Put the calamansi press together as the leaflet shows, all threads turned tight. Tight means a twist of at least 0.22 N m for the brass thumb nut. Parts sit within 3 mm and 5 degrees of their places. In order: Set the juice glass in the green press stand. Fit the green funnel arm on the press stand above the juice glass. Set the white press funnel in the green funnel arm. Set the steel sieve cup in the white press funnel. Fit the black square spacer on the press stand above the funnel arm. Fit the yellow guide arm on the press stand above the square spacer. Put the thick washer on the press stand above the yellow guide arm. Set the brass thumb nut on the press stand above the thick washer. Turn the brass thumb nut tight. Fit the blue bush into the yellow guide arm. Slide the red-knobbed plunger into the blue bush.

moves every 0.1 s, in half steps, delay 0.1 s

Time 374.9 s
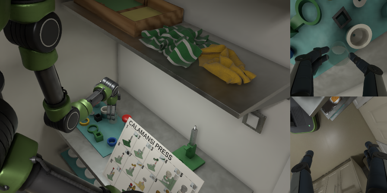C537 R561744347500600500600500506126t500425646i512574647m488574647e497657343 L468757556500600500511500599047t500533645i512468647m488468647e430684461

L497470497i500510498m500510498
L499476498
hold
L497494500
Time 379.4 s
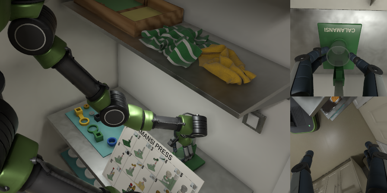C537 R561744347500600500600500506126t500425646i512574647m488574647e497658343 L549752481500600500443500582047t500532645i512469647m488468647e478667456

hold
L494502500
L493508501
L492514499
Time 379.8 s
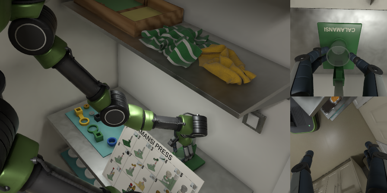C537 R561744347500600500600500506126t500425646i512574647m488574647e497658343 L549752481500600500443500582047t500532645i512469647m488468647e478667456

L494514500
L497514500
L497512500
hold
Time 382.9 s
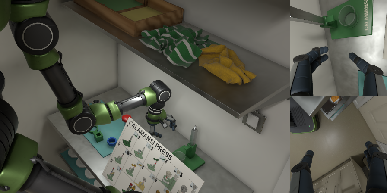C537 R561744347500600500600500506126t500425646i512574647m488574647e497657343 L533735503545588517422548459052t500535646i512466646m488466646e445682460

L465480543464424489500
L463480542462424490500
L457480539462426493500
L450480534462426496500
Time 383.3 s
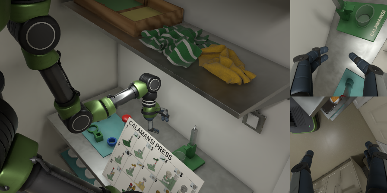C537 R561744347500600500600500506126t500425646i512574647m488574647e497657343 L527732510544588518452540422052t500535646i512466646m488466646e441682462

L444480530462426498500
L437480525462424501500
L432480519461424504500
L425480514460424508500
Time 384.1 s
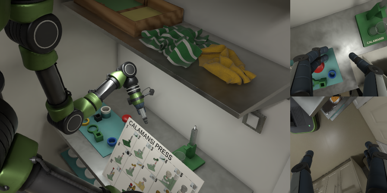C537 R560744347500600500600500506126t500425646i512574647m488574647e497657343 L506726517527596510532500405052t500535646i512466646m488466646e432684460

L420482508461428528500
L419482506464426528500
L416482506468422524500
L413482506476420521500
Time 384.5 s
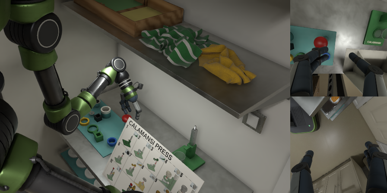C537 R561744347500600500600500506126t500425646i512574647m488574647e497657343 L493724518513599496568488428052t500535646i512466646m488466646e430684459

L407480505483418514500
L407480505488416510500
L406480504491416511500
L407482505492416509500
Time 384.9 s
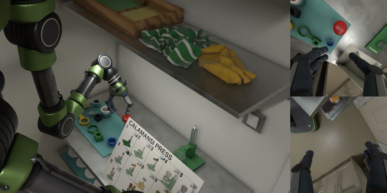C537 R561744347500600500600500506126t500425646i512574647m488574647e497657343 L478721519507599488594489467052t500535646i512466646m488466646e425685453

L407484505492416512500
L410500506492418509500
L415520505491422511500
L427554504492434509500
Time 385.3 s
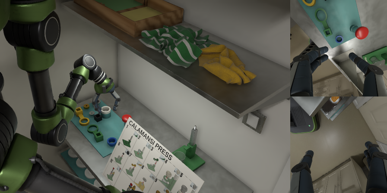C537 R560744347500600500600500506126t500425646i512574647m488574647e497657343 L462719519509599486598494520052t500535646i512466646m488466646e422685440

L440586504495448510500
L460614503498468507500
L477630501500482503500
L490626501
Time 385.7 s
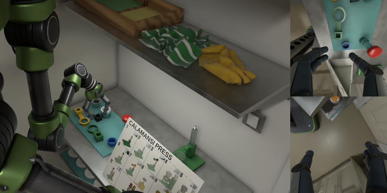C537 R560744347500600500600500506126t500425646i512574647m488574647e497657343 L453733520509598485588500547052t500535646i512466646m488466646e422684434

L496612498
L497584500
L497556497501500502500
L499530498
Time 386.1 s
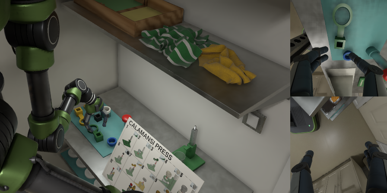C537 R561744347500600500600500506126t500425646i512574647m488574647e497657343 L452749520509598485587500549052t500535646i512466646m488466646e422684435

hold
hold
hold
L498506501
L498516501
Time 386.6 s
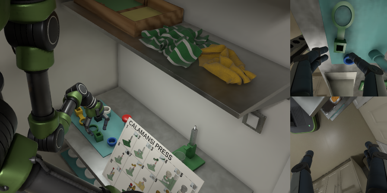C537 R560744347500600500600500506126t500425646i512574647m488574647e497657343 L452753520508599485587500549052t500535646i512466646m488466646e422684435

L500532503
L500542503t500495500i500504500m500504500
L500542503i500505500m500505500
L498534501t500495500
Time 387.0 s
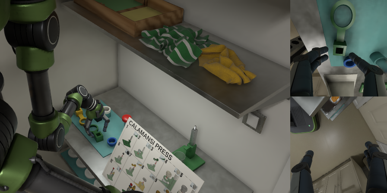C537 R560744347500600500600500506126t500425646i512574647m488574647e497657343 L452757520508599485587500549051t500534646i512467646m488467646e422684436

L497520500t500494500i500505500m500505500
Lt500494500i500505500m500505500
Lt500494500i500505500m500505500
Lt500497500i500505500m500505500
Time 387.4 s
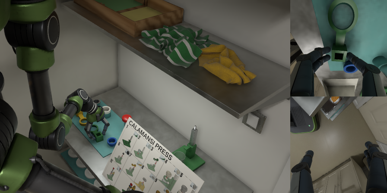C537 R561744347500600500600500506126t500425646i512574647m488574647e497657343 L452762521508599485587500549038t500527646i512472646m488473646e422684437

Lt500500499i500505500m500505500
Lt500494498i500503499m500504499
Lt500482494i500511497m500511497
Lt500471488i500518493m500518493
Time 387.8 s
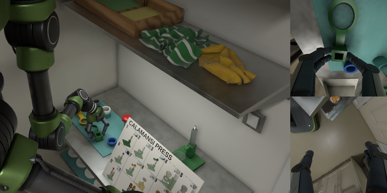C537 R560744347500600500600500506126t500425646i512574647m488574647e497657343 L452762520508599485587500549033t500526646i512476647m488476647e422684437

Lt500470486i500522492m500522492
hold
L499490498i500523492m500523492
L499480498t500472488
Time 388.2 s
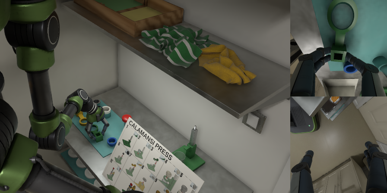C537 R561744347500600500600500506126t500425646i512574647m488574647e497657343 L452762520508599485587500549029t500523644i512476646m488476646e422684437

L499470498
L497468500
L497476500
L497484500
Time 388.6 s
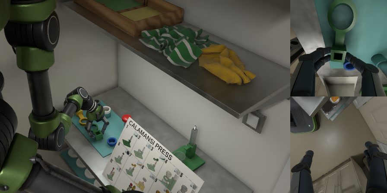C537 R560744347500600500600500506126t500425646i512574647m488574647e497657343 L452759520508599485587500549029t500522644i512476647m488476646e422684437

hold
hold
hold
L500486500
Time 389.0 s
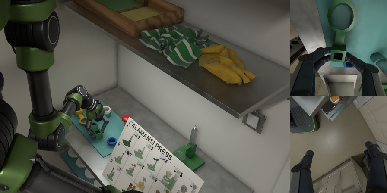C537 R560744347500600500600500506126t500425646i512574647m488574647e497657343 L452757520508598485587500549029t500522644i512476647m488476646e422684436

L500474500
L500448500
L497426500
L499404498
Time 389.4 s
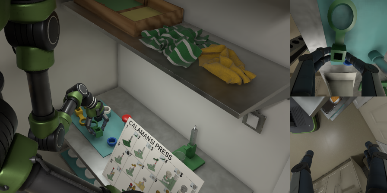C537 R561744347500600500600500506126t500425646i512574647m488574647e497657343 L452753521508599485587500549029t500522644i512476647m488476646e422684436

L500392497500504500500
L512388498500512497500
L526392499502524496500
L548412501505540493500
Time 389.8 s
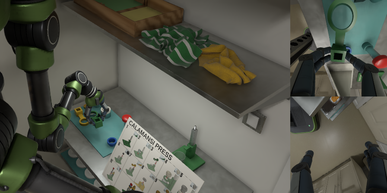C537 R560744347500600500600500506126t500425646i512574647m488574647e497657343 L453736520509599485589499546029t500522644i512476647m488476646e422684435

L567436501508556491500
L582458501509570489500
L591472502511578488500t500473489i500524491m500524491
L595480500511582488500
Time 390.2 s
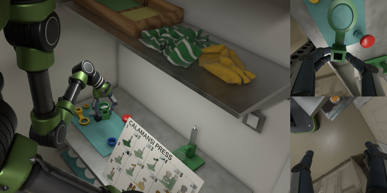C537 R560744347500600500600500506126t500425646i512574647m488574647e497657343 L464725521508599487598494516029t500522644i512476647m488476646e422685441

L596482502511582488500
L596482502511582488500
L596482502511582488500
L595482500512582487500
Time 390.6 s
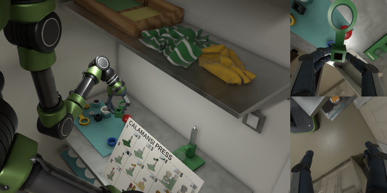C537 R561744347500600500600500506126t500425646i512574647m488574647e497657343 L482723522509599489593488464030t500523644i512476647m488476646e427685456

L594484499517580486500
L588484498524576479500
L582484498533572474500
L578484496539568469500
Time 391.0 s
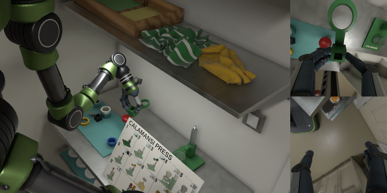C537 R561744347500600500600500506126t500425646i512574647m488574647e497657343 L496721523513599495571487430030t500523644i512476647m488476646e432683464

L576484496544566468500
L577484495546566468500
L577484495548566473500
L573484493549566477500
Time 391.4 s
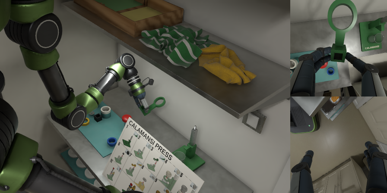C537 R560744347500600500600500506126t500425646i512574647m488574647e497657343 L509719523530595511538499408030t500523644i512476647m488476646e435683465

L569484491550566481500
L562484486549566484500
L557484480551566488500
L550482476552566493500
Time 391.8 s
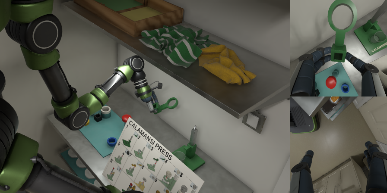C537 R561744347500600500600500506126t500425646i512574647m488574647e497657343 L521717523545586522503524403030t500523644i512476647m488476646e438682465

L545482472551566496500
L538480468552566500500
L534482466551566504500
L531482463550564510500
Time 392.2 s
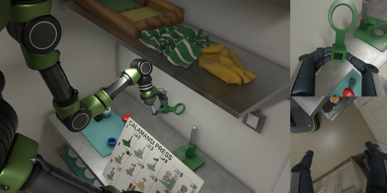C537 R561744347500600500600500506126t500425646i512574647m488574647e497657343 L529714519556578528470550419030t500523645i512476647m488476646e440682463

L530482464550564512500
L529480463549564514500
L529480463548564517500
L530480461548562517500
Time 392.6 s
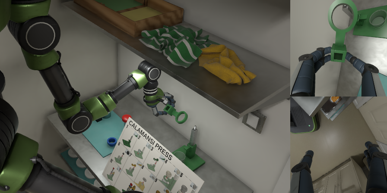C537 R561744347500600500600500506126t500425646i512574647m488574647e497657343 L535712513560575528441565452030t500523645i512476647m488476646e442682461

L531480463548562519500
L531480463547562521500
L531480463546564524500
L531480463543564526500
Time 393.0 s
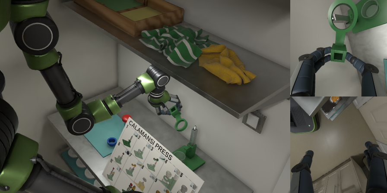C537 R561744347500600500600500506126t500425646i512574647m488574647e497657343 L541709508561575527424564494030t500523645i512476647m488476646e444682459

L530480464542564530500
L531480466539564533500
L531480466535564535500
L537484466529564541500
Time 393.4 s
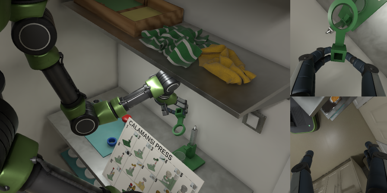C537 R561744347500600500600500506126t500425646i512574647m488574647e497657343 L547706501555580522420543541030t500523645i512476647m488476646e451680457

L544488465524562543500t500474490i500524490
L549496468515552542500
L550500473508542540500
L544504481501530536500
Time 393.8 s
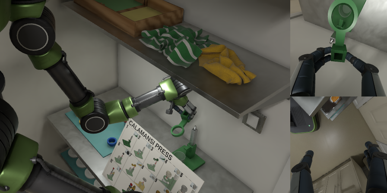C537 R561744347500600500600500506126t500425646i512574647m488574647e497657343 L553706497542589516429522567030t500523645i512477646m488476646e459677457

L535504486499520533500
L533506490494514534500
L533506490491512536500
L532506491493510532500
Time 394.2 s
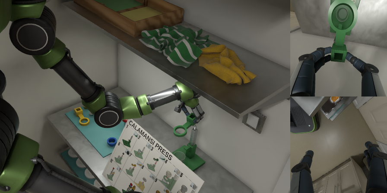C537 R561744347500600500600500506126t500425646i512574647m488574647e497658343 L560708495526596511434509575030t500523645i512477646m488477646e472671458

L525504492494508524500
L513502494498504513500
L505498496
hold
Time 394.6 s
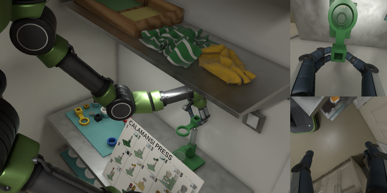C537 R561744347500600500600500506126t500425646i512574647m488574647e497658343 L564709493513599507437503577030t500523645i512477646m488477646e483663460

hold
hold
hold
L499506498500500503500
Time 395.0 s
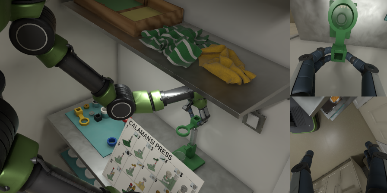C537 R561744347500600500600500506126t500425646i512574647m488574647e497658343 L564709493513599507437503577030t500523645i512477646m488477646e483663460

L499514498
L499526498501500504500
L497532500500500503500
L496530498
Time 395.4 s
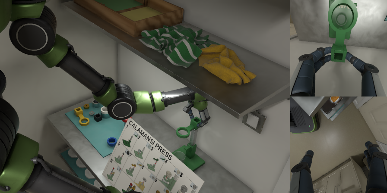C537 R561744347500600500600500506126t500425646i512574647m488574647e497658343 L564712493511599507437502577030t500523645i512477646m488477646e483663460

L496526498
L496520498
L497514500
L497508500
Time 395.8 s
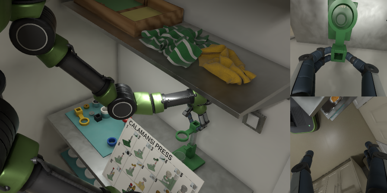C537 R561744347500600500600500506126t500425646i512574647m488574647e497658343 L564717493511599507437502577030t500523645i512477646m488477646e483662460

hold
hold
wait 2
L496504498
L496514498
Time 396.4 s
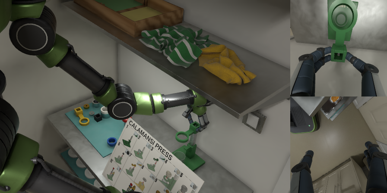C537 R561744347500600500600500506126t500425646i512574647m488574647e497658343 L564718493511599507437502577030t500523645i512477646m488477646e483662460

L496532498
L497544500
L497552500
L496556498
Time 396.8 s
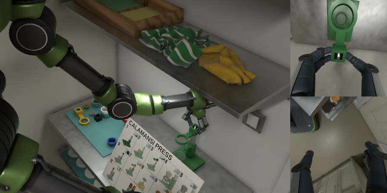C537 R561744347500600500600500506126t500425646i512574647m488574647e497658343 L564724493511599507437502577030t500523645i512477646m488477646e484662460

L497556497
L497556497
L497550497
L496544498
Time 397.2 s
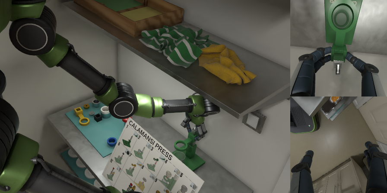C537 R561744347500600500600500506126t500425646i512574647m488574647e497658343 L564732493511599507437502577030t500523645i512477646m488477646e485661460

L496532498
L496522498
hold
hold
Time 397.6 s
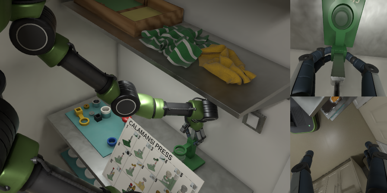C537 R561744347500600500600500506126t500425646i512574647m488574647e497658343 L564739493511599507437502577030t500523645i512477646m488477646e487660460

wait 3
Lt500480493i500518493m500518494
Lt500493498i500506498m500506498
L497494500502500499500t500501500i500499500m500499500
Lt500502500i500498500m500498500
L497494500t500503500i500497500m500497500
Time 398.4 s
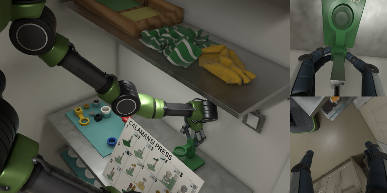C537 R561744347500600500600500506126t500425646i512574647m488574647e497658343 L564740493511599507437502577033t500525645i512475646m488475646e487660460

L496492498500500500500t500504500i500496500m500496500
L496484498t500506500i500495500m500495500
L496472498
L497446500
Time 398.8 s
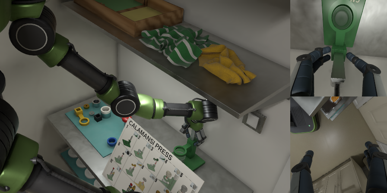C537 R561744347500600500600500506126t500425646i512574647m488574647e497658343 L564738493511599507437501577043t500530645i512471647m488471646e486660460

L497422500
L497400500i500499500
L493388501
L481388508
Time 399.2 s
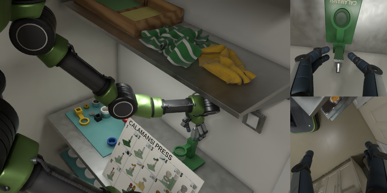C537 R561744347500600500600500506126t500425646i512574647m488574647e497658343 L564726493511599507437502577046t500532645i512469647m488469646e483663460

L464398520500500497500
L442426539
L420456555500500500500t500505500i500496500m500495500
L399490570500500503500t500510500i500490500m500489500
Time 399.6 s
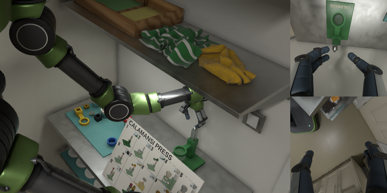C537 R561744347500600500600500506126t500425646i512574647m488574647e497658343 L560712496513599507437502577046t500532645i512469647m488469646e479666460

L389510579498500507500
L384522583497500508500
L383526584497500508500
L381528583498500507500m500499500
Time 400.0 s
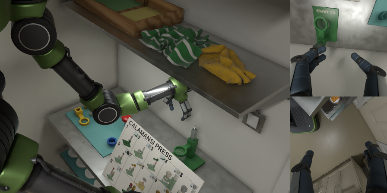C537 R561744347500600500600500506126t500425646i512574647m488574647e497658343 L543711508510599506437502577065t500541645i512460647m488459646e468673463

L380528581
L380528581498500504500
L380528581498500504500
L381526583498500504500
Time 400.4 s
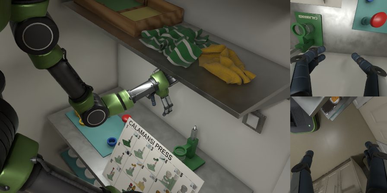C537 R561744347500600500600500506126t500425646i512574647m488574647e497657343 L524716521507600505437501578066t500542645i512459647m488459646e455678465

L381526583498500504500
L381528583
L381528583500500506500
L381528583
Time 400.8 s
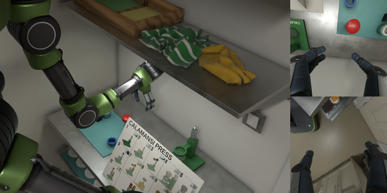C537 R561744347500600500600500506126t500425646i512574647m488574647e497657343 L502722536505600503437501578066t500542645i512459646m488459646e443681466

L381526583500500506500
L381526583
L381526583498500504500
L382530580
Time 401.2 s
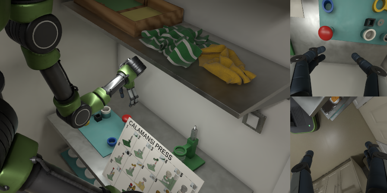C537 R561744347500600500600500506126t500425646i512574647m488574647e497657343 L485726548503600502437501578066t500542645i512459646m488459646e439682467

L385536577498500504500
L394554572
L407574564
L431588546500500503500
